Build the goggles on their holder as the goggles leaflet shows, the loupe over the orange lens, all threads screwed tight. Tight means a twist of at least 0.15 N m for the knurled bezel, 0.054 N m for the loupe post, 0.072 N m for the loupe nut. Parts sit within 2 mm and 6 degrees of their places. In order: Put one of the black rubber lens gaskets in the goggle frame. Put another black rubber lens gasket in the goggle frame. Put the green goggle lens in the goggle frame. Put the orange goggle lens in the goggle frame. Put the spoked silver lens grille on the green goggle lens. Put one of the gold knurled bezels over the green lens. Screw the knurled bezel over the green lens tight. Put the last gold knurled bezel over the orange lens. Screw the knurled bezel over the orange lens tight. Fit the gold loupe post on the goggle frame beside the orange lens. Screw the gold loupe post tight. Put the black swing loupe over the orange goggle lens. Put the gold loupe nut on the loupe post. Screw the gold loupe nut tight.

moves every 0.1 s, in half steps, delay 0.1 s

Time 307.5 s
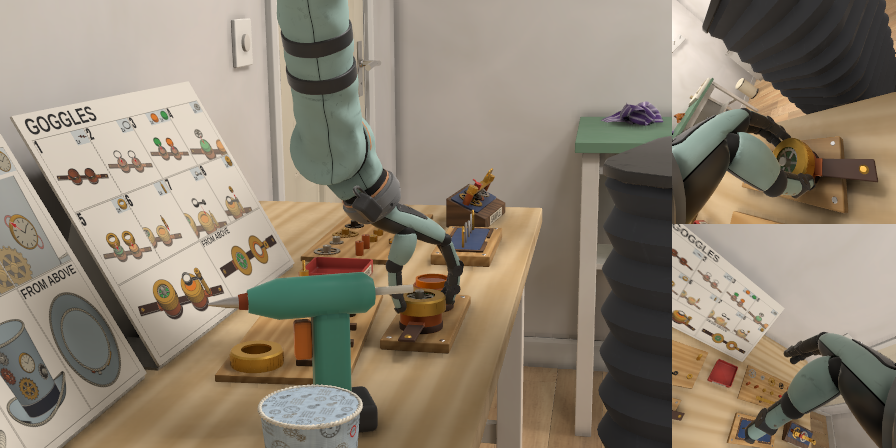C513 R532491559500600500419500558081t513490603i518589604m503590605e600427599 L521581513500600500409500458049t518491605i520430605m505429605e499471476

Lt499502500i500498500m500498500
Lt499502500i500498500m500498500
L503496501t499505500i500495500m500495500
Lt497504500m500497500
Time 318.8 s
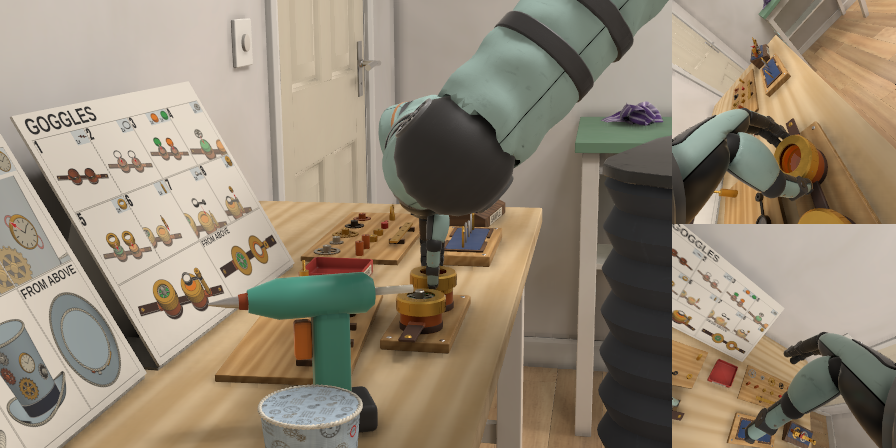C513 R532491559500600500419500558081t513490603i518589604m503590605e600427599 L526579533500600500491500400048t513492605i520430606m505431605e522529437

L504502501498546501500t499487499e472476519
L504500499498586501500
L502498499500604500500e453458559
L500498500500608500500
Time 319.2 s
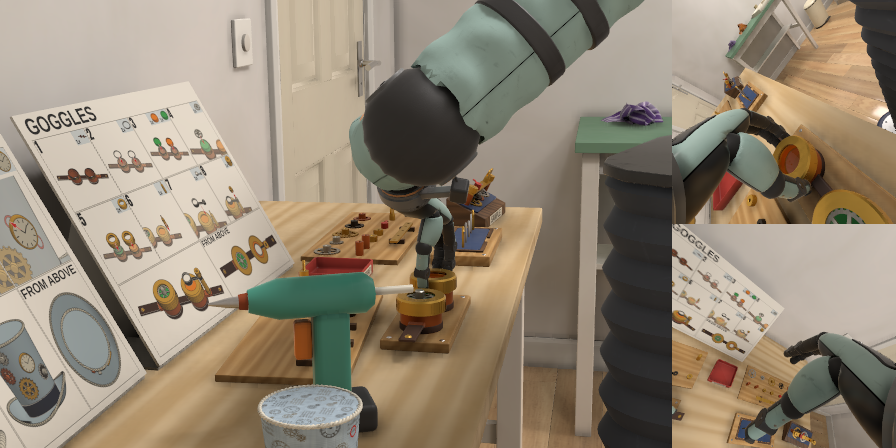C513 R532491559500600500419500558081t513490603i518589604m503590605e600427599 L526580533499600500449499414048t512492605i520430606m505431605e516524441

L503498501497608499500
L503498501497608499500
L503498501500608500500t501487499
L502498499498610501500
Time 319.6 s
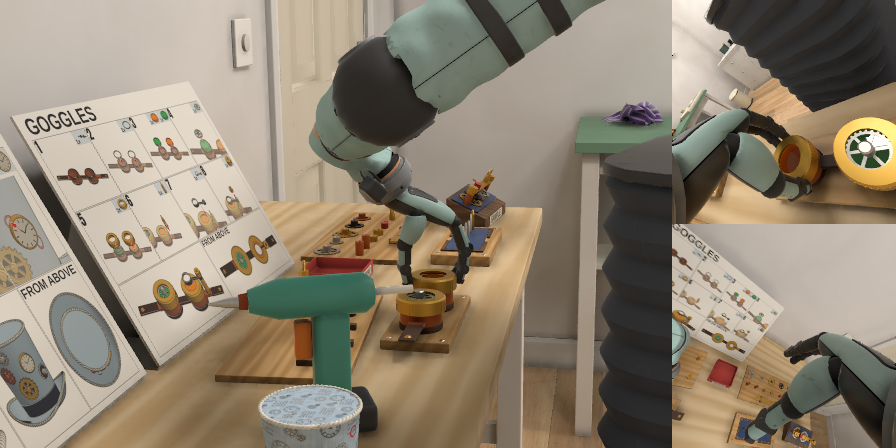C513 R532491559500600500419500558081t513490603i518589604m503590605e599427599 L526580533500600501402500479048t512492605i520430606m505431605e510518459

L502498499499610503500
L502498499499608503500
L502498499499608503500
L502498499499610503500
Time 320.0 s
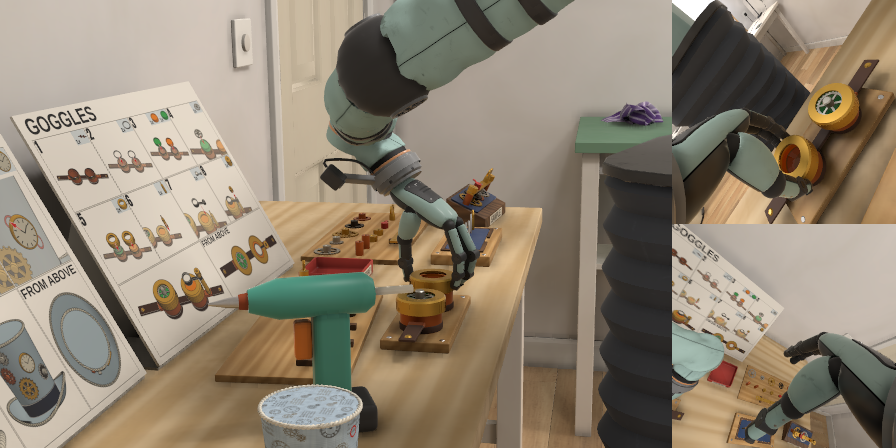C513 R532491559500600500419500558081t513490603i518589604m503590605e600427599 L526580533501600501419500558048t513492605i520430606m505431605e511514478

L502498499499610503500
L500498500499602503500t500490499i500505499m500505499
L501496502499564504500t500497500i500502500m500502500
L503496501499516503500t500501500i500499500m500499500
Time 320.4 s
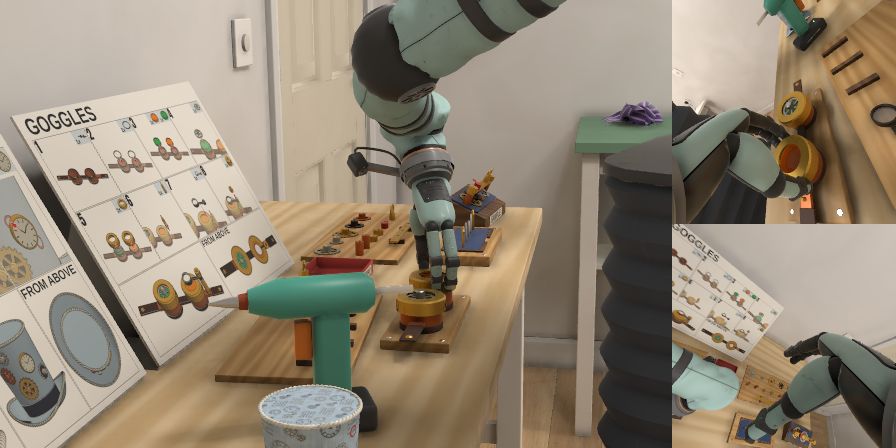C513 R532491559500600500419500558081t513490603i518589604m503590605e600427599 L526580533501600500482500598049t513492605i520430605m505431605e515512489

L502496499501460502500t500502500i500499500m500499500
L502496499501414502500t500502500i500499500m500499500
L501496497500396500500t500503500i500498500m500498500e485512461
L499498498500390500500t500503500i500497500m500497500
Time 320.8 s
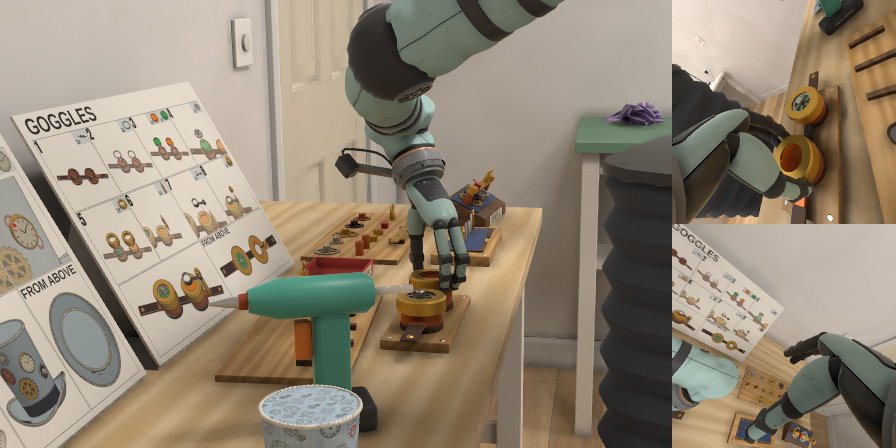C513 R532491559500600500419500558081t513490603i518589604m503590605e600427599 L527580533500600500445500584053t513494605i520428606m505429606e514512488

L501498497500390500500m500496500
L501496497500390500500t500501500
L501498497502390499500
L501498497502392499500
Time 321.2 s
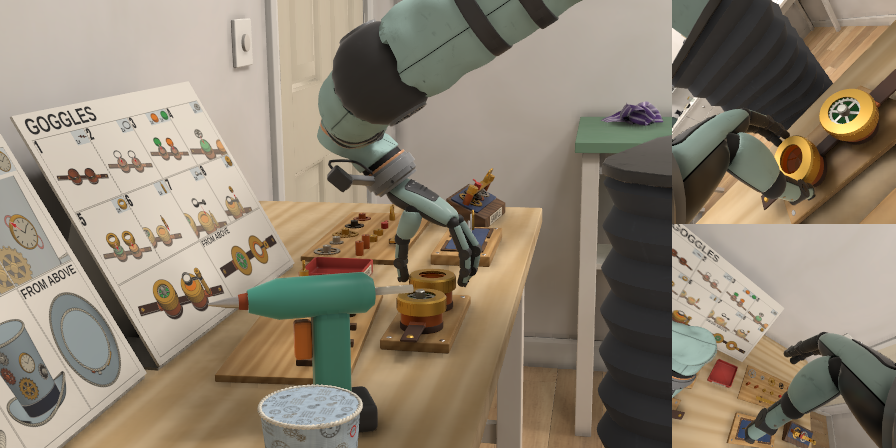C513 R532491559500600500419500558081t513490603i518589604m503590605e600427599 L527580533500600499401500515058t513496605i520425606m505425606e510515473

L499498498500392500500
L499498498502390499500
L502498499503390501500
L504498499503390501500e523520419
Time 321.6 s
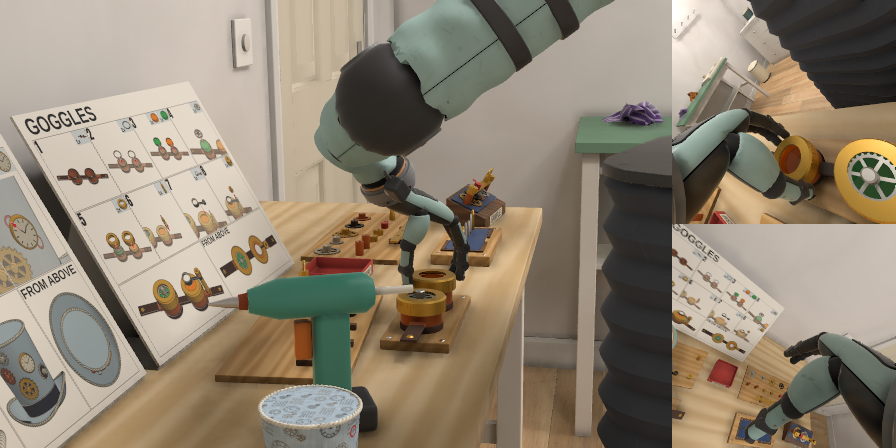C513 R532491559500600500419500558081t513490603i518589604m503590605e600427599 L526580533500600499429499429059t513496605i520425606m505425606e512520448

L504496499503390501500
L504496499503398501500e551546448
L503494501504438501500
L503496501503478501500
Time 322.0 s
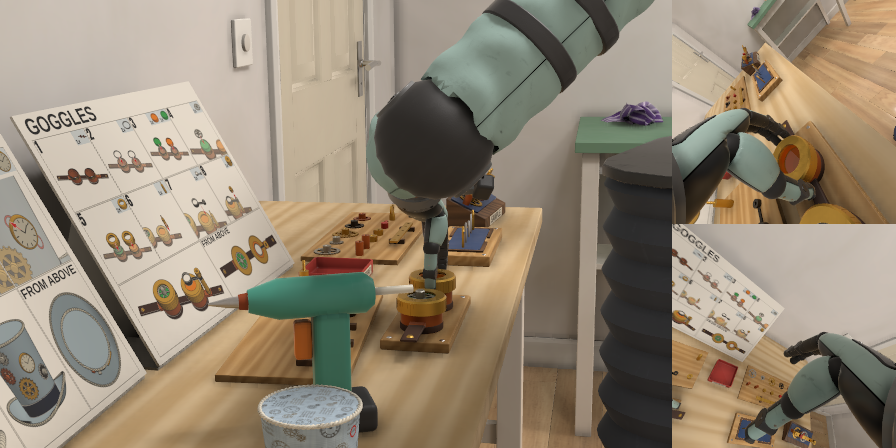C513 R532491559500600500419500558081t513490603i518589604m503590605e600427599 L526580533501600499487499401059t513496605i520425606m505425606e518526438

hold
hold
Lt500498500i500502500m500503500
L502496499500502500500t500496500i500504500m500505500
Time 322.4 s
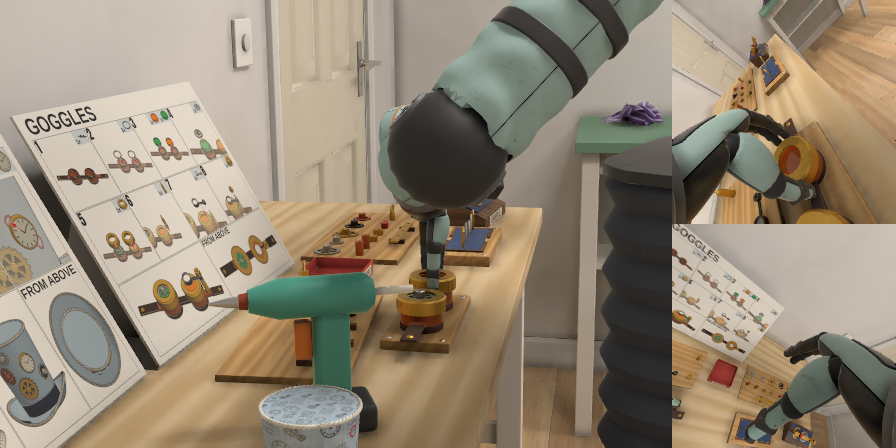C513 R532491559500600500419500558081t513490603i518589604m503590605e600427599 L526580533500600500491500400059t513496605i520425606m505425606e521528437

L504496499500504500500t500496500i500504500
L504498499500512500500t500496500i500504500m500505500
L502498499500548500500t500499500i499500500m500501500
L502498499500586500500t500495500i500502500m500502499e451452543
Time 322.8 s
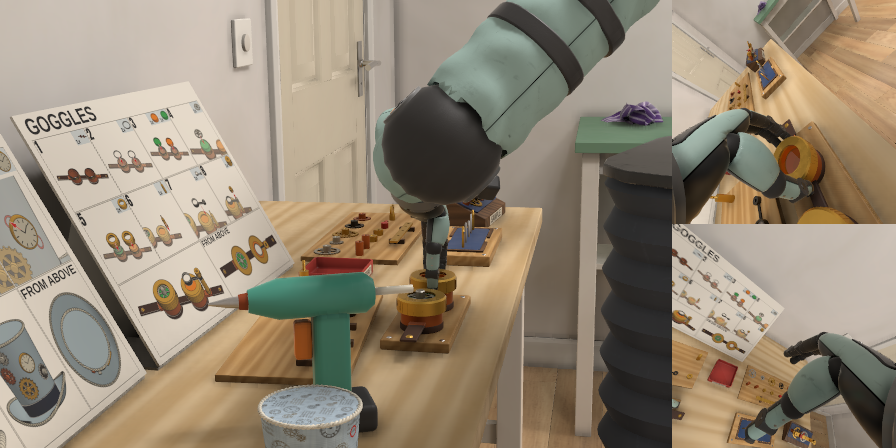C513 R532491559500600500419500558081t513490603i518589604m503590605e600427599 L527580533500600500474500404051t513494605i520429606m505430606e517524439

L500498500500604500500t500490500i500504500m500505499
L501498502500608500500t500488499i500505500m500506499
L503496501499608498500t500488499i499507500m500507499
L503496501497608499500i499507499m500507499
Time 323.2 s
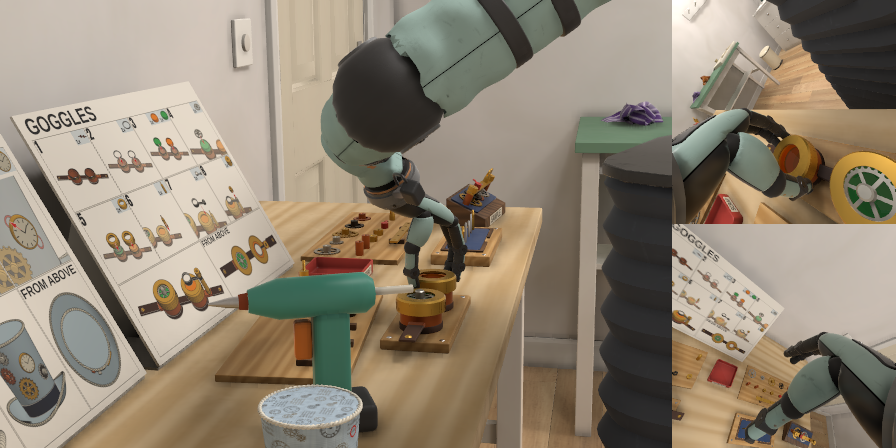C513 R532491559500600500419500558081t513490603i518589604m503590605e600427599 L526580532500600500413500451049t513491605i520430606m505430605e509517454

L503496501498610501500
L503496501500610500500t499488499
L503496501500608500500
L504496501498608501500
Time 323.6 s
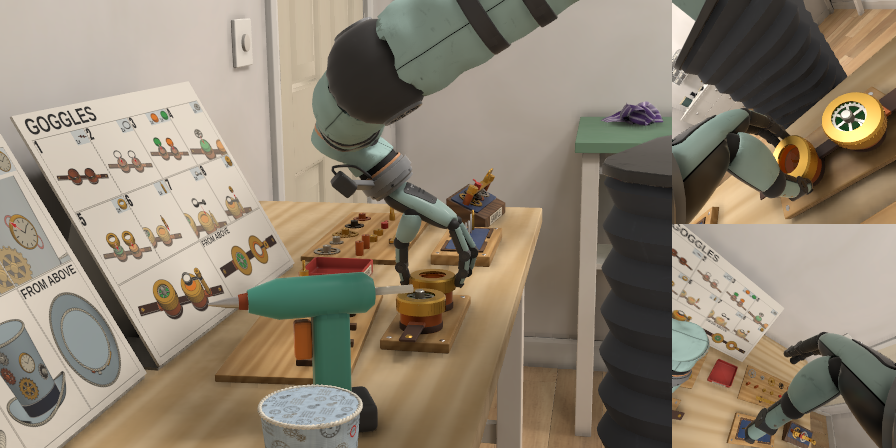C513 R532491559500600500419500558081t513490603i518589604m503590605e600427599 L526580533500600501402500522049t513492605i520430605m505431605e509515469

L503496501499608503500
L503496501499608503500
L503496501499610503500
L503496501499602503500t499491499i500505500m500505499
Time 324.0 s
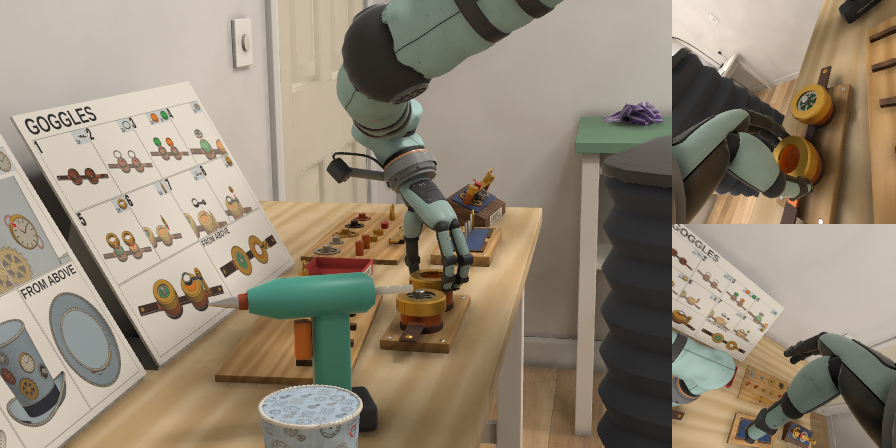C513 R532491559500600500419500558081t513490603i518589604m503590605e600427599 L526580533500600501449500586048t513492605i520430605m505430605e513512486

L503494501498564501500t500497500i500502500m500502500
L503494501500518500500t500501500i500499500m500499500
L502496499501462502500t500502500i500499500m500499500
L502496499500414500500t500502500i500499500m500499500
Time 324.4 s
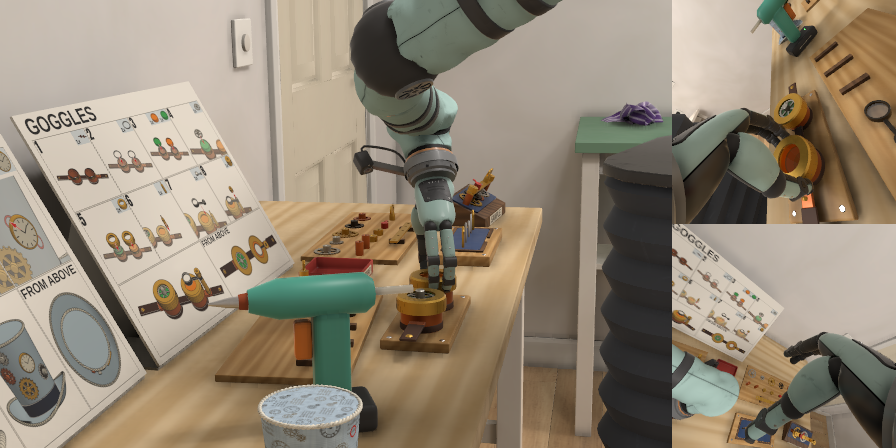C513 R532491559500600500419500558081t513490603i518589604m503590605e600427599 L526580533500600500480500598051t513493605i520428605m505429605e515511490

L502496499500394500500t500502500i500498500m500498500
L501498497500392500500t500502500i499498500m500498500
L501498497500390500500m500498500
L501496497502390499500i500499500
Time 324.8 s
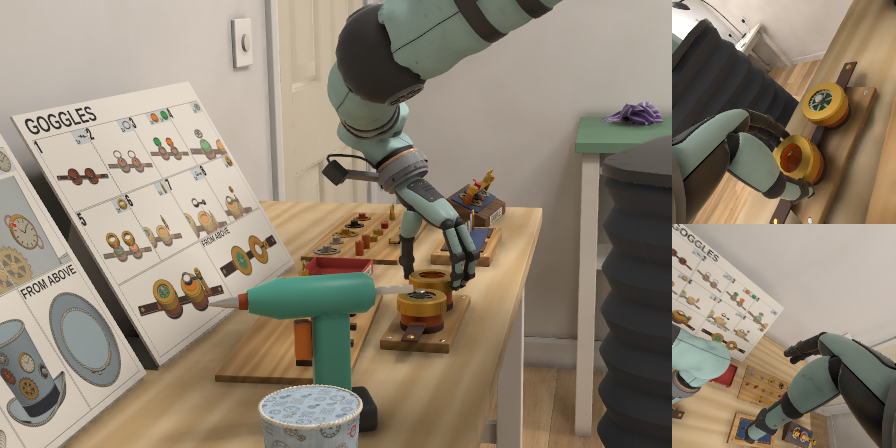C513 R532491559500600500419500558081t513490603i518589604m503590605e600427599 L527580533499600499411500545056t513495605i520426605m505427605e510512478

L501496497502390499500
L501498497502390499500e497526404
L501498497502392499500
L501498497502392499500
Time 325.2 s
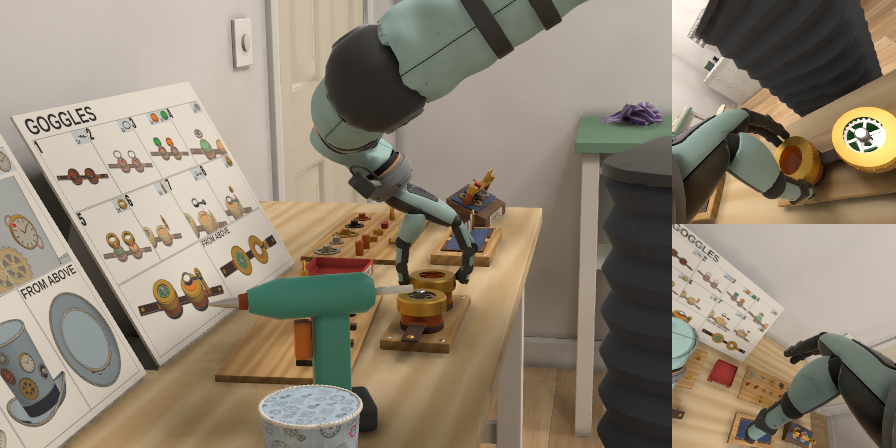C513 R532491559500600500419500558081t513490603i518589604m503590605e600427599 L526580533499600499403499474057t513496605i520426605m505426605e509516463

L500498500502390499500
L502498499502390499500e520516423
L504496499503392501500
L506496500503400501500t500497500i500503500m501503500e549546449
